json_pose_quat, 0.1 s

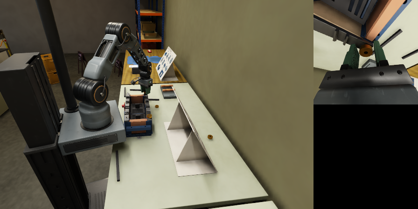R 410 322 140, 0 0 -100, -47 89 0, 37. Base. Camera 97 -736 682, 31 80 -51, 94 -35 2
{"arm": {"position": [0.410, 0.322, 0.140], "rotation": [0.002, -0.239, 0.971, 0.000], "gripper": 0.037}, "base": [0.000, 0.000, 0.000]}

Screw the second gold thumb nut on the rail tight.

{"arm": {"rotation": [0.002, -0.235, 0.972, 0.000], "gripper": 0.000}}
